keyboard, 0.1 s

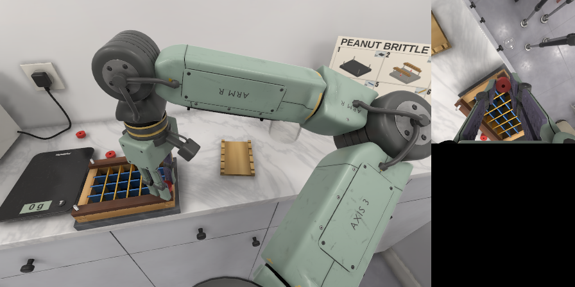R -105 345 252, 0 100 0, -40 0 -92, 25. Base. Head 9 43. Camera 449, 0 68 73, 100 0 0

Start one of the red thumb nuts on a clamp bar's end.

> f3 x25
